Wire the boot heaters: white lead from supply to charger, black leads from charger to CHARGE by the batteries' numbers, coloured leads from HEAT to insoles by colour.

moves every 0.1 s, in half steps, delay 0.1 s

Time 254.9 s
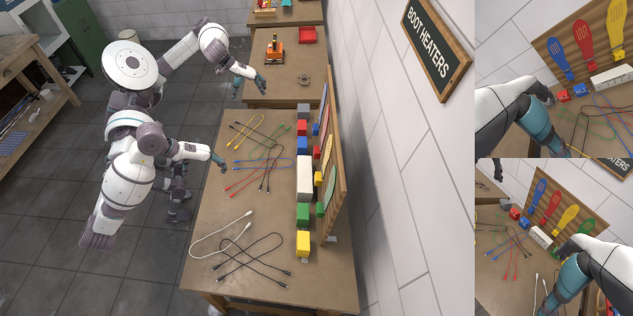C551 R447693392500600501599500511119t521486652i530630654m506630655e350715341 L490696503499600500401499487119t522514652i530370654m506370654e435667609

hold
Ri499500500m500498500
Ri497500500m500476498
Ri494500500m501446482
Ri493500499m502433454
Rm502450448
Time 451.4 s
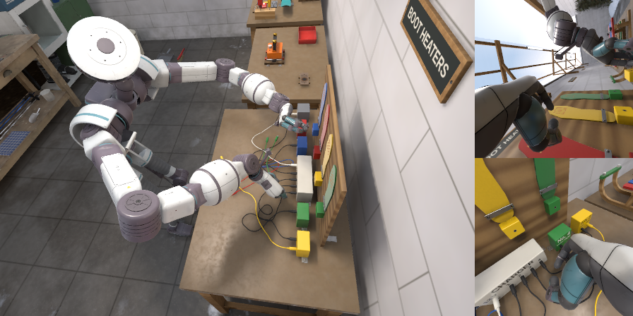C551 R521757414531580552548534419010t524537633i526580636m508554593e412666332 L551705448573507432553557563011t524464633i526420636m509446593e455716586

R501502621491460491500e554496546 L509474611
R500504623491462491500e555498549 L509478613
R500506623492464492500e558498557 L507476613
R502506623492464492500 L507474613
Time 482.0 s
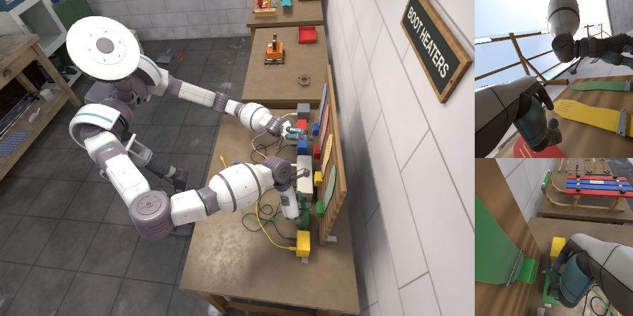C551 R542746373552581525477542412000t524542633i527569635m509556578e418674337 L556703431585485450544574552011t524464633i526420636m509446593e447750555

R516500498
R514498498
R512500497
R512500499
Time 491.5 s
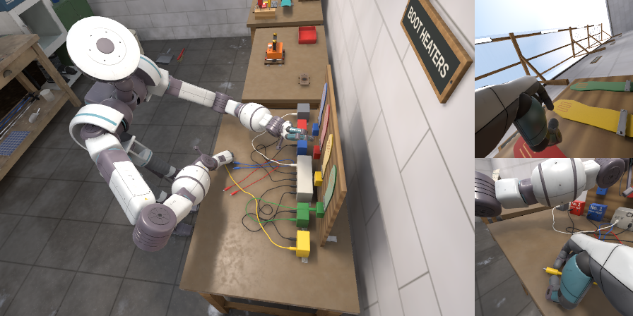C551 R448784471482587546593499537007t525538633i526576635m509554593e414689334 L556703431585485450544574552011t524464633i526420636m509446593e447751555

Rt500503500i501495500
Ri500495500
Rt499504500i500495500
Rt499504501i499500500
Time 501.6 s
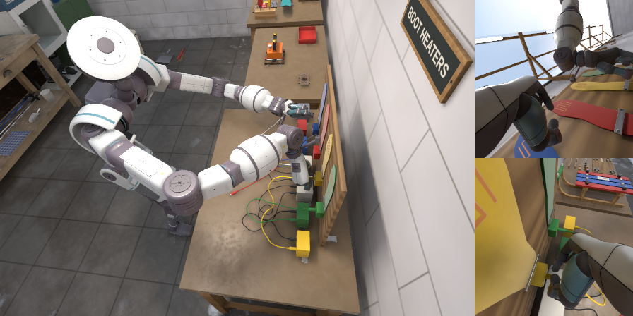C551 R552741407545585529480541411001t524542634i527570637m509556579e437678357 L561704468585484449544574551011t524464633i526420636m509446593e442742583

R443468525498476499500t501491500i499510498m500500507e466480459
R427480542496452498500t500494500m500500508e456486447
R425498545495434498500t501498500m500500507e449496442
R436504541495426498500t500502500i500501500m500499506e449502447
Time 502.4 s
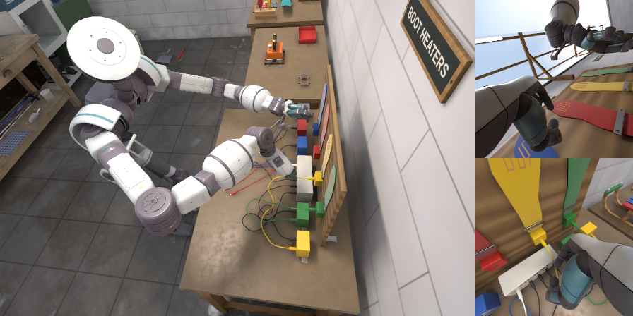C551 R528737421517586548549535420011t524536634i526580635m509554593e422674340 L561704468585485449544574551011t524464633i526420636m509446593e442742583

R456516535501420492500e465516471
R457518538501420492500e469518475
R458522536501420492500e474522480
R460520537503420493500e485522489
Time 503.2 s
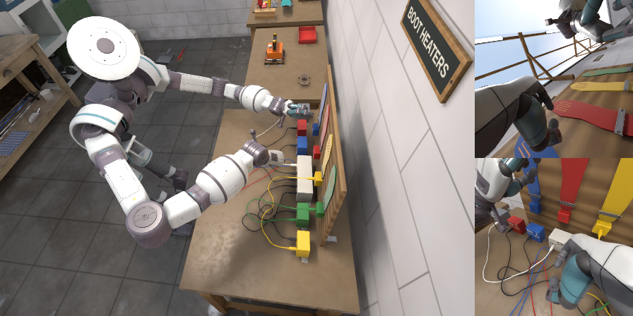C551 R508745436471587541596526512011t524536634i526580635m509554593e413682332 L561703468585484449544574551011t524464633i526420636m509446593e442742583

R459530543509420495500
R458530545509420495500
R455534548510422498500e542548543
R451538551509422500500e546542549
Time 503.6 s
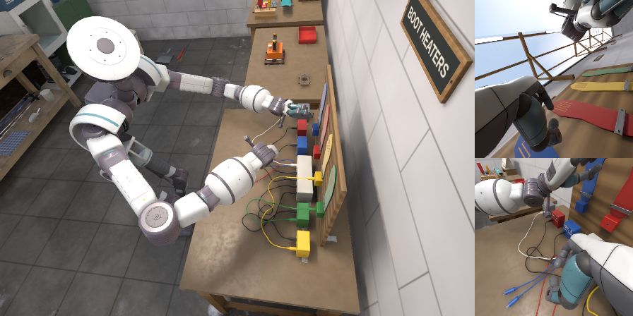C551 R498751444456587524576521562011t524536634i526580635m509554593e418690337 L561704468585484449544574551011t524464633i526420636m509446593e442742583

R447544555508424501500e551544558
R443552558508430501500e546546558
R441562555506448501500e532546545
R444566547504470502500e516540529
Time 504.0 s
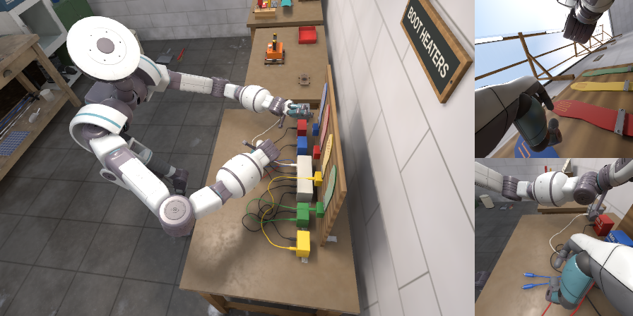C551 R487760454449586504536517592011t524536634i526580635m509554593e427699347 L561704468585484449544574551011t524464633i526420636m509446593e442742583

R458556531501488503500
R477538518
R491522505500500500500
hold
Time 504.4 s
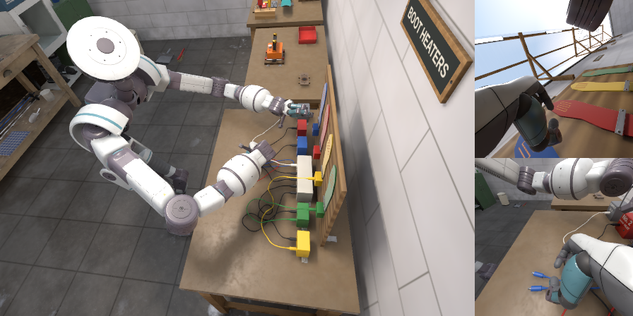C551 R479770460448585500527516595011t524536634i526580635m509554593e429706352 L561704468585484449544574551011t524464633i526420636m509446593e442742583

hold
hold
R495502502
R487506505
R477512507500498500500
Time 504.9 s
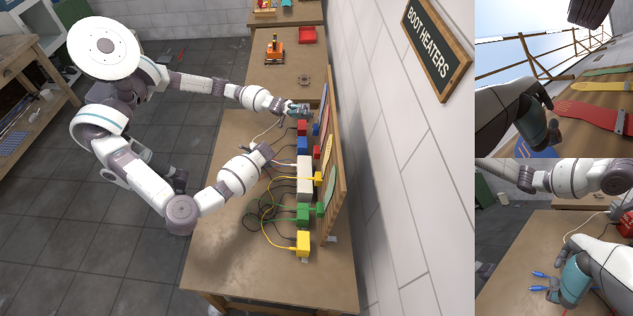C551 R479771460448586500527516595011t524536634i526580635m509554593e428706351 L561704468585484449544574551011t524464633i526420636m509446593e442742583

R472516509
R469520510
R471522511
R474526510e495508498
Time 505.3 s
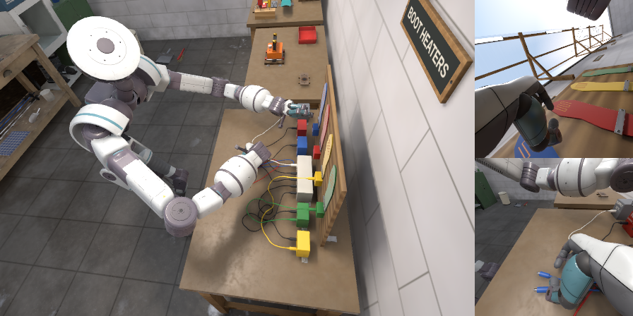C551 R474774462448586500527516595011t524536634i526580635m509554593e427708350 L561704468585484449544574551011t524464633i526420636m509446593e442742583

R479530508e496508498
R487530505501498498500e496510500
R490528502
R497520501
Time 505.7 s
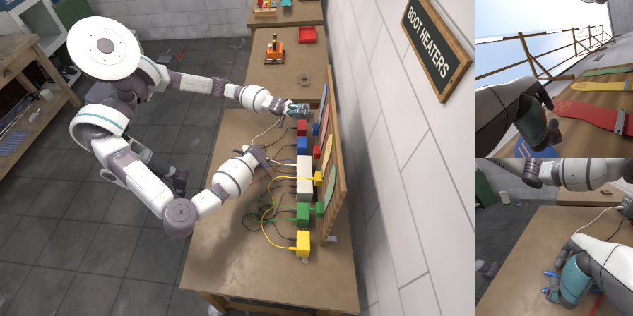C551 R469780463448586500526516595011t524536634i526580635m509554593e426710350 L561704468585485449544574551011t524464633i526420636m509446593e442742583

R497516501
hold
R498508499
hold
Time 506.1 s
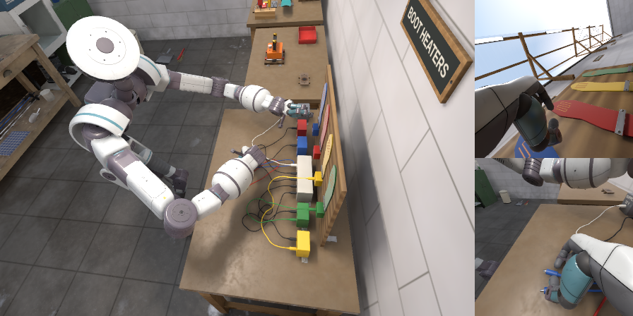C551 R469782464449586499526516595010t525537633i526580635m509554593e426712351 L561704468585484449544574551011t524464633i526420636m509446593e442742583

Rt498500501
Ri500498500
Rt499503500i501495500
Rt499503500
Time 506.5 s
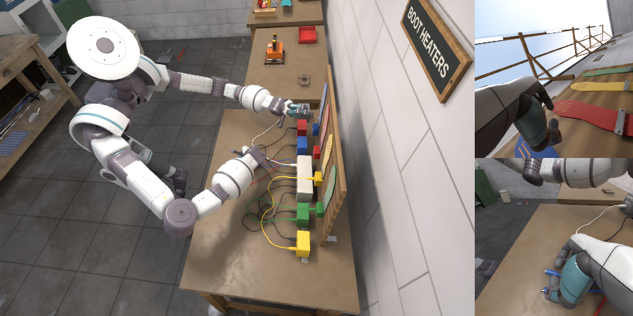C551 R469782464449586499526516595010t525537633i526580635m509554593e426711351 L561704468585484449544574551011t524464633i526420636m509446593e442742583

Rt499503500i501495500
Rt498502501i500495500
Rt498502501i500495500
R500506500502500501500t498503501i500495500
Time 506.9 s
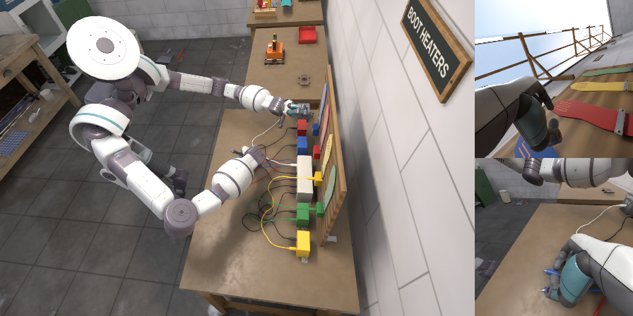C551 R469782464449586499526516595003t526540633i527574635m509554593e426711351 L561704468585484449544574551011t524464633i526420636m509446593e442742583

Rt498503500i500495500
Rt498504500i500495500
Rt498501499i500498499
Rt499506497i501494496m500500497
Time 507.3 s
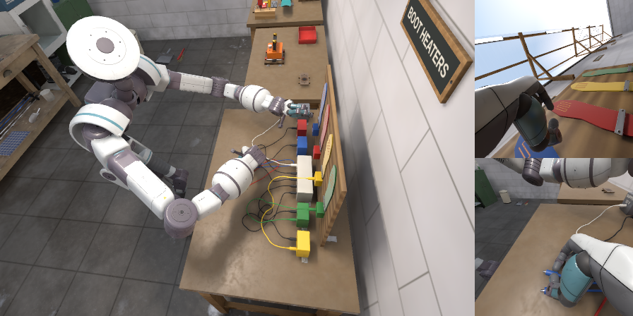C551 R469782464449586499526516595000t526542633i527569636m509554593e426712351 L561704468585484449544574551011t524464633i526420636m509446593e442742583

R499506497t500510494i502490493m500499496
R499502497t500512494i502489493
R499494497t500513495i503487493m500500496
R501484498m500500496
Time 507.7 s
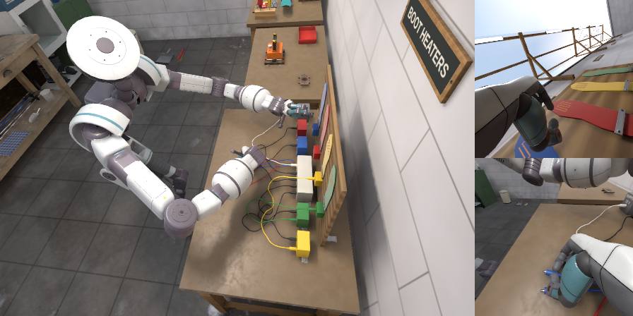C551 R469783464449586499526516595000t526543633i527569636m509554589e426712351 L561704468585484449544574551011t524464633i526420636m509446593e442742583

R500468500t500511495i502489493m500500496
R500456500t500507497i499493496m500500496
R500456500t501505497i499494496m500500496e503476493
R500462500m500500496e504478495
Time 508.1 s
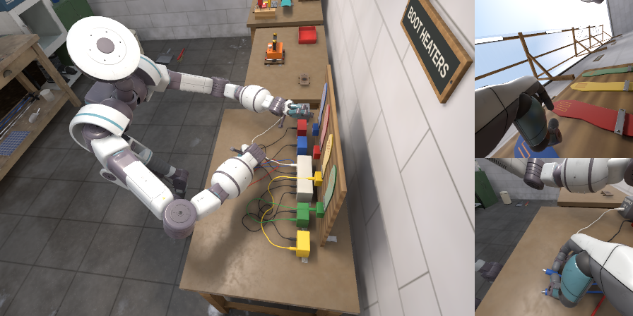C551 R469777464449586500526516595000t524543633i528569636m509554585e426710350 L561704468585484449544574551011t524464633i526420636m509446593e442742583

R500478500m500500497e503486497
R500492500i501494497m500501497
hold
hold
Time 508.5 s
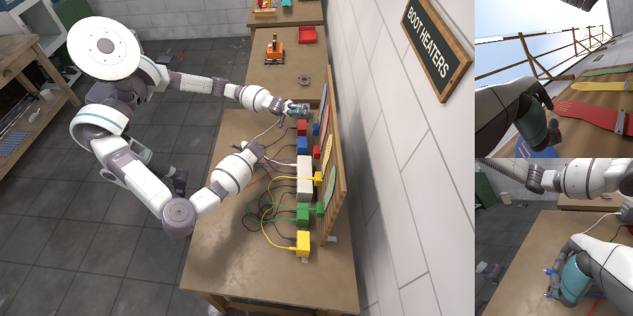C551 R469772464449586500526516595000t524543633i527569636m509554580e426707349 L561704468585484449544574551011t524464633i526420636m509446593e442742583

hold
hold
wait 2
R511478500 L499504506
R522452501500506500500 L500508515
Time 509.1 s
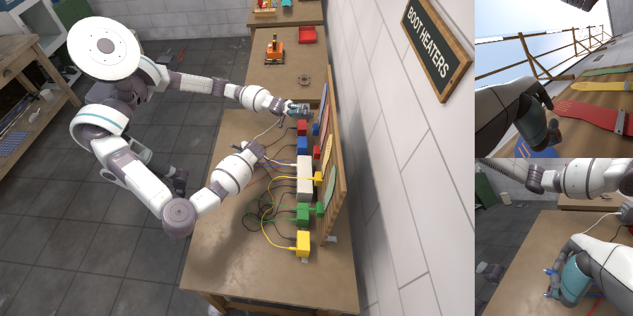C551 R469772464449586500526516595000t524543633i527569636m509555579e426707349 L561704468585484449544574551011t524464633i526420636m509446593e442742583

R536426503497526501500t501507497m500501500 L503510528502502501500
R540418505495548502500t502506498e490446474 L503514537504502502500
R540426503493564501500e482438466 L504514539506504501500
R536442503493572501500t502508497i502492496e478440466 L503516538508506501500
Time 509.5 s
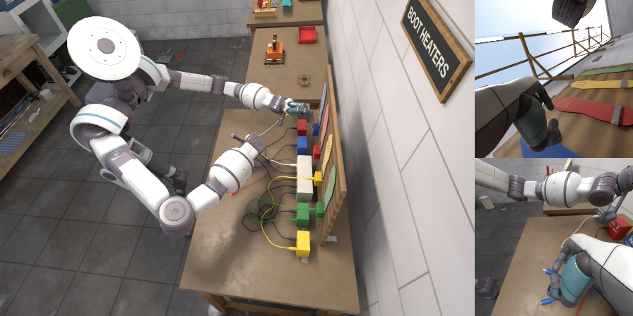C551 R476757465449586509546518587000t525543633i527569636m509556579e426700347 L561706474584486448544573552011t524464633i526420636m509446593e441741587

R535456505493574501500t502509496i502491495 L504514539510506502500
R534464507493576501500t502510495i502490494 L504514539510506502500
R533474508494576504500t502512495i502489494 L504516539510506502500
R535478509494576504500t502513494i502488493 L504516539510506502500
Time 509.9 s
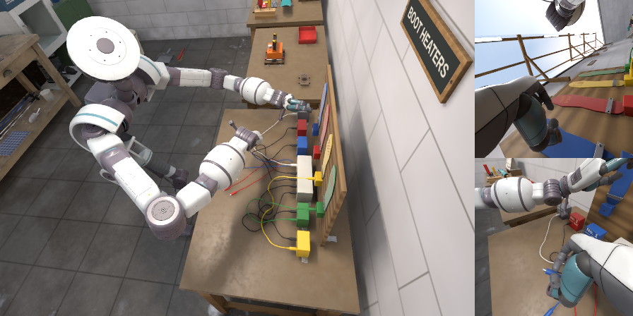C551 R484748467458586530583523550000t525543633i528569636m509556579e422689341 L562709482582490444546570555011t524464633i526420636m509446593e441734594

R537484510494576504500e510470507 L504514539513506501500
R536490512495576506500e520474518 L504514539513508501500
R536494514495576506500e528484526 L504514541510508502500
R536498514495576506500e537492536 L506516540510506502500
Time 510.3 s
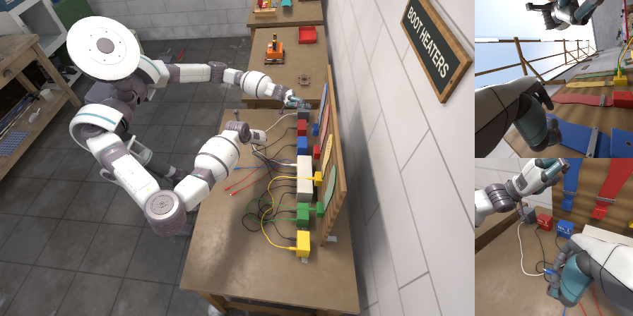C551 R492745469474585546596529500000t525543633i528569636m509556579e424682342 L562712490580495440548566558011t524464633i526420636m509446593e440727600

R536502514498576505500e541500545 L506514540513506501500
R537504514497576507500e550498555 L505514537513508501500
R537508514497576507500e553504563 L504514539511506500500
R538510517499576508500e556506571 L504514539510506502500
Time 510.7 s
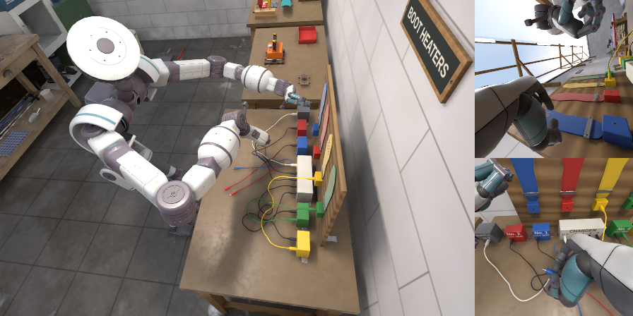C551 R500745472497585553581533452000t525543633i528569636m509556579e432682350 L563715498577500436550562560011t524464633i526420636m509446593e440721605

R538514517499576506500e554512575 L506514540510506502500
R541518516499576506500e554516581 L504514539510506502500
R544520515502576505500e550520584 L504514535506504501500
R544526515502574505500e545526581 L504510530504504500500
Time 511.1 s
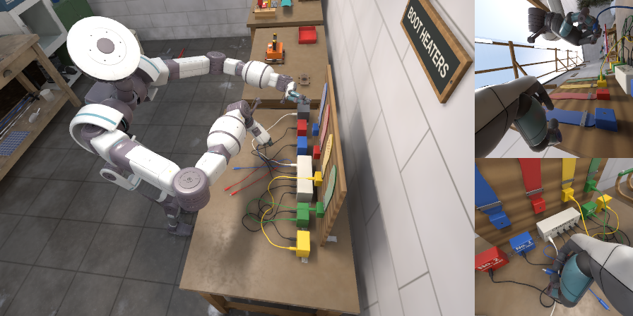C551 R509747475521584550543538418000t525543633i528569636m509556579e442684364 L564718506574505433552559562011t524464633i526420636m509446593e440716608

R536530512502560505500e535526568 L503512519
R529526509501542503500 L502502510
R524522504499532502500e515538540 L498502504
R524520506502530501500e506582540 L498500504
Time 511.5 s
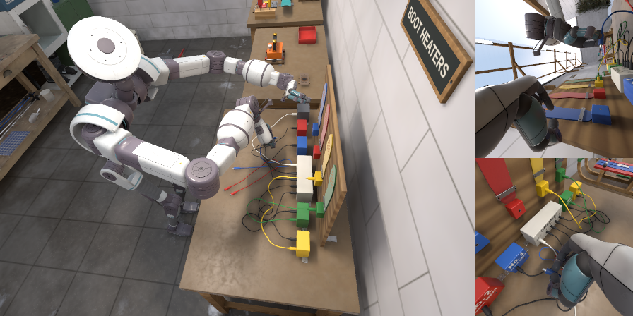C551 R517752477536584541509540409000t525543633i528569636m509556579e449688377 L564720509573506432553558562011t524464633i526420636m509446593e440715608

R531534505502532501500t502509496i501490494m500500499e497624547
R550566500502532501500t502510495i501489493e491632555 L501502503
R565590496502526501500t503512495i502488493e488618561
R569596492501514498500t503512494e490584548
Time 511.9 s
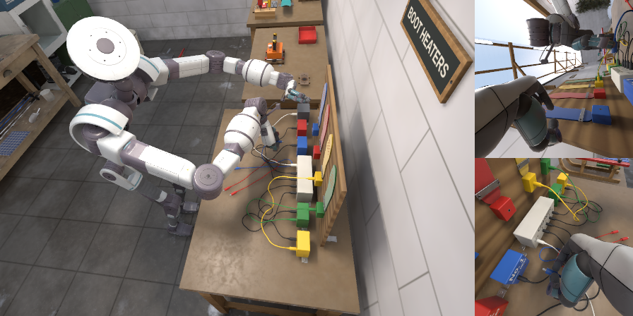C551 R526761477542584534488542410000t526543633i527569636m509556578e449709387 L564720510573506432553558562011t524464633i526420636m509446593e440715609

R557584490e492548532
R541556492
R524530495499500497500i500487492
R510514498
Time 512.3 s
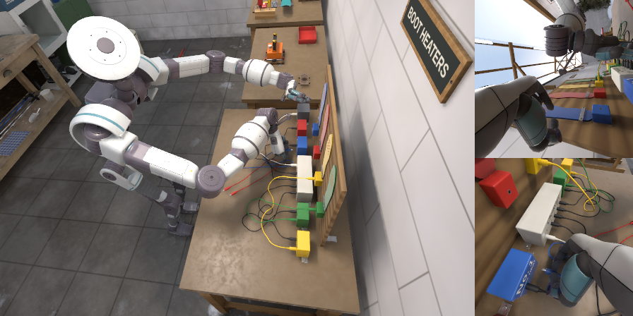C551 R537776475544584532485542411000t526543633i530569636m509556578e448720394 L564720510573506432553558562011t524464633i526420636m509446593e440714609

Ri500488493
Rt502508496i501492495
Rt501505498i501494497
hold
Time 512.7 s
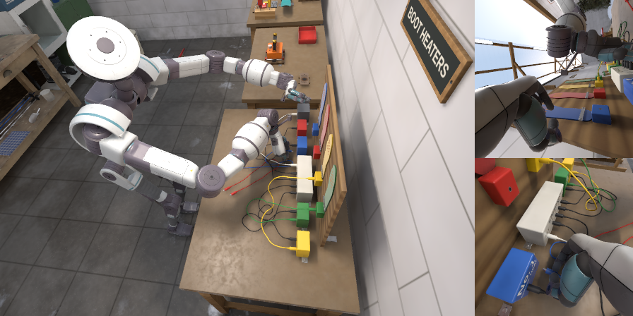C551 R537777475544584532485542410000t526543633i527569636m509556578e448721395 L564720510573506432553558562011t524464633i526420636m509446593e440715608

hold
Rt501506497
hold
hold
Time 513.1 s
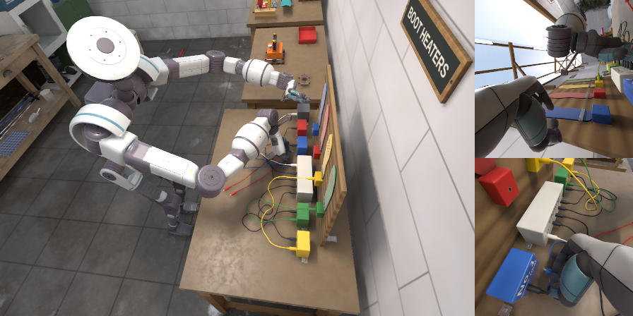C551 R537777475544584532485542410000t526543634i527569636m509556578e448721395 L564720510573506432553558562011t524464633i526420636m509446593e440715608

R509496500502494510500
R515492500503488519500
R518492499502490516500t501507497
R515498500501496507500t501506498
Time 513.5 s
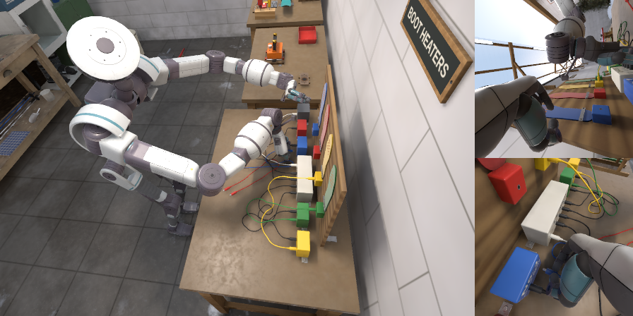C551 R539776475536587535486542410000t526543634i527569636m509556578e449720396 L564720510573506432553558562011t524464633i526420636m509446593e440714608

R512500499
R512498499t501506497 L500500500
R512500499
R512500499
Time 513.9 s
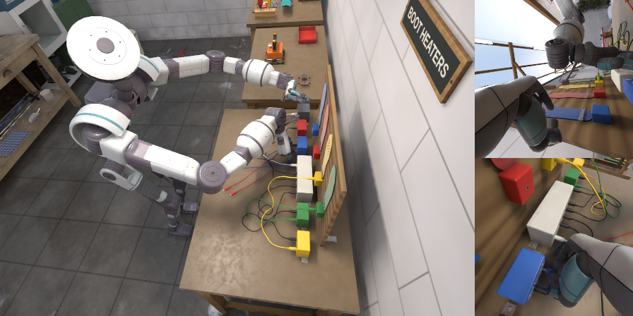C551 R541776475534587535486542410000t526543634i527569636m509556578e449719398 L564720510573506432553558562011t524464633i526420636m509446593e440715608

hold
Rt502507497i502493496
Rt502509496i502492495
Rt502510496i502491495
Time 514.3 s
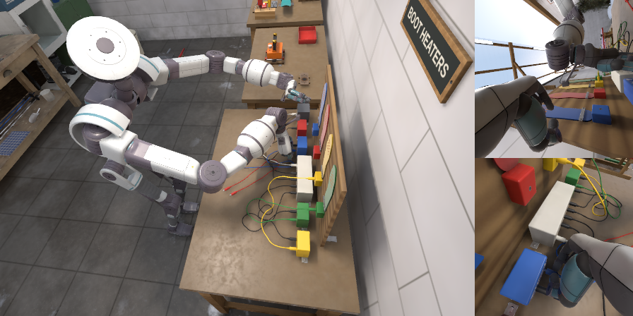C551 R542776475534587535486542410000t526543633i528569636m509556578e450718399 L564720510573506432553558562011t524464633i526420636m509446593e440715608

Rt502513493i502487492m500500501
R507500499t503522488i504480486m500500502
R512502497t505527483i506475481
R515500496m500500501
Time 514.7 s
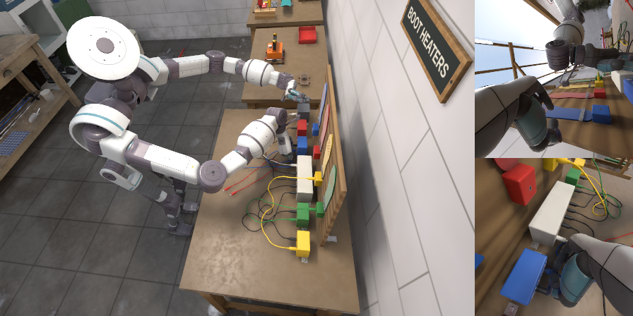C551 R542776475534587535486542410000t525543633i527569636m509556579e450718399 L564720510573506432553558562011t524464633i526420636m509446593e440715608

R517500497t505528483i506474481m500500499
R519500497
R521500496t503528483
hold
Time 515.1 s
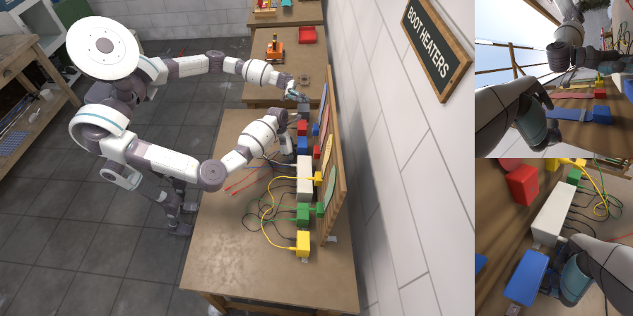C551 R544776474534587535486542410000t525544633i527569636m509556579e450718400 L564720510573506432553558562011t524464633i526420636m509446593e440715608

hold
hold
R505500498
R498500499e501494494
hold
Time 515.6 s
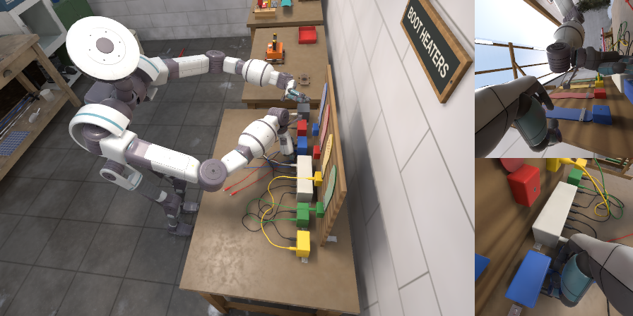C551 R545776474535587535486542410000t524545633i527569637m509556579e450718400 L564720510573506432553558562011t524464633i526420636m509446593e440715608

R498500499500500500500
Rt504524485i506475482
Rt504521487i505478485m500501499
Rt502515492i503484490
R503498499t500505497i501494497m500500499
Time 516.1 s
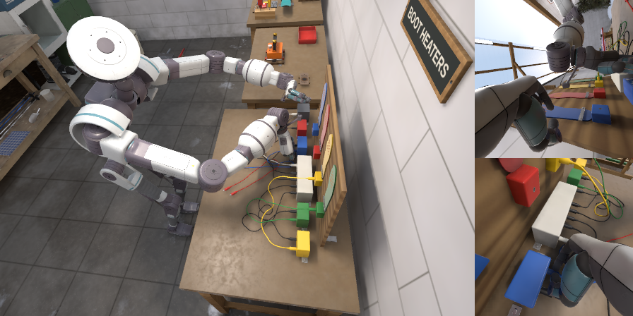C551 R545776474535587535486542410000t524545634i527569637m509556579e450718400 L564720510573506432553558562011t524464633i526420636m509446593e440715608

R505498498t499500500i499500500m500499501
R506492496t499499500i499501500
R502486495i500501500
R498476490t501499500i500501500
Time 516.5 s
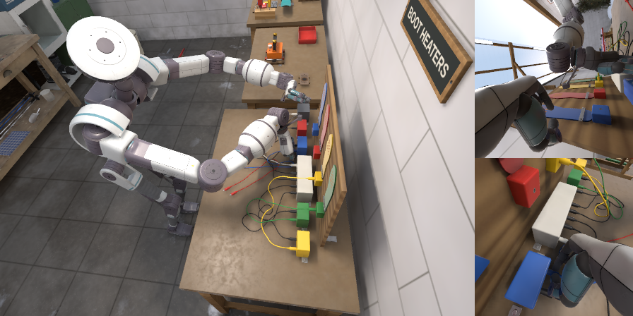C551 R545775474535587535486542410000t523543634i527570637m509555579e450717400 L564720510573506432553558562011t524464633i526420636m509446593e440715608

R494466484t501497500i500503500
R491456481502496496500t501494500i499508499m500499505
R490448478500492491500t500492500i499509499m500500507e494478456
R487432470493484482500t500495500i499507499m500500507e489468436 L501500498
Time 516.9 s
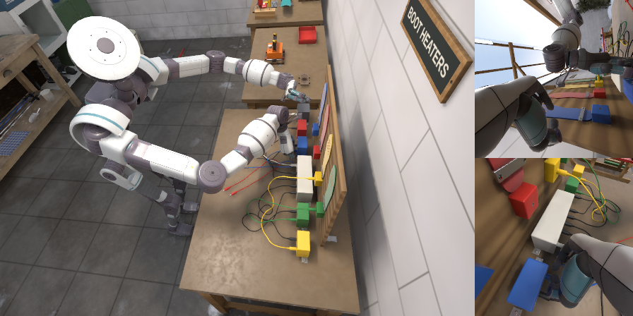C551 R544769471535586536487542410003t524541634i527574637m509555580e450715395 L564720510573506432553558562011t524464633i526420636m509446593e440715608

R485420460485476469500m500500508e483462420
R484424458477470459500i500501499m500500507e477462415
R487434461470466454500m500500505e475462423 L496498500
R491444465465466451500e474464431 L478500501502502501500
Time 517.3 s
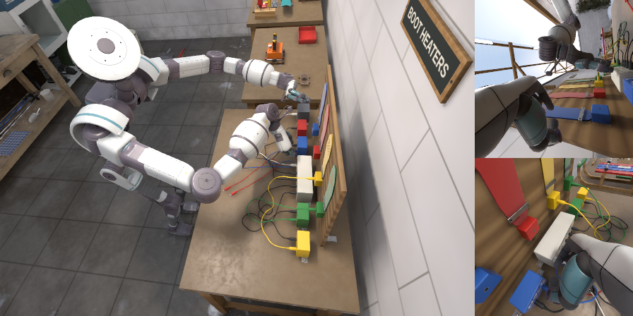C551 R542754464547581534509534406011t524536634i526580636m509555590e447708381 L564720510573506432553558562011t524464633i526420636m509446593e440715608

R492452468463466451500m500500501e473468438 L453504503502506501500
R493456471461468450500e473470442 L419510495501510503500
R493460471459468449500e475472447 L394518481501512507500
R496460470458470451500e475472452 L386522467498506519500
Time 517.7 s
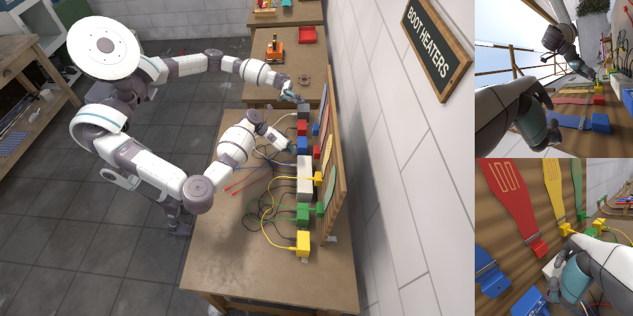C551 R541743457566570527538501407011t524536634i526580635m509555592e442701368 L555721510571507430554558561011t524464633i526420636m509446593e435714614

R497462468456472452500e475474454 L392526458495496531500
R499462469455474454500e475476458 L404528451494484543500
R500466470452474455500e477476463 L415532451496480549500
R503466469451476454500e478474466 L424530449502480554500
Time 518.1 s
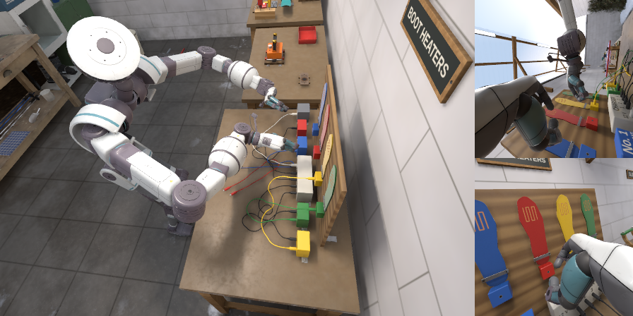C551 R540733450582553523548459423011t524536634i526580635m509555592e437695358 L534727501570520432540569561011t524464633i526420636m509446593e422715624

R503468469448478455500e479474469 L432532450509482554500
R505470469448480455500e483474475 L438530448515484555500
R507472470449482457500e486472478 L441532450519490555500
R507476475455486464500e489474484 L453526457520494548500
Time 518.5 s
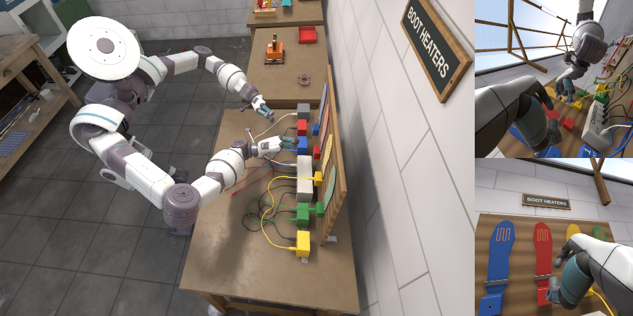C551 R541725444592533520539421452011t524536634i526580635m509555593e433690352 L519735491565550443503574567011t524464633i526420636m509446593e417716628

R505480478460488471500e490476487 L465524467520498539500e544422494
R506484483465490476500e487488485 L469522471518502534500e545428487
R506482483465490476500e481506478 L470522469518504532500e548428482
R506484481465492476500e480504480 L471522467522506534500e553432473
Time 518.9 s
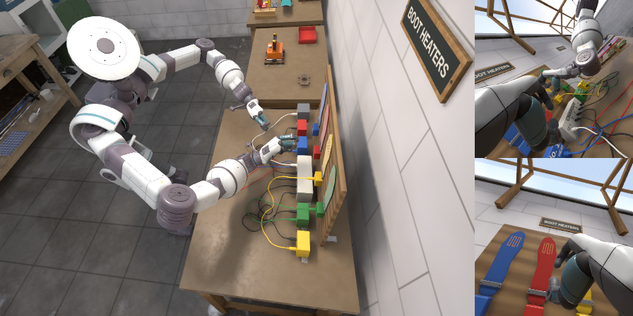C551 R542720440596518521522404481011t524536634i526580635m509555593e430685348 L510741484548573452480562576011t524464633i526420636m509446593e424703627

R508482477463492475500 L471522467523508537500e551448468
R510478478458492472500 L469524462524512539500e555460459
R511476476450492469500e482488481 L463534460525516546500e561472446
R515472472446492465500e478486479 L462536452527520552500e570482432
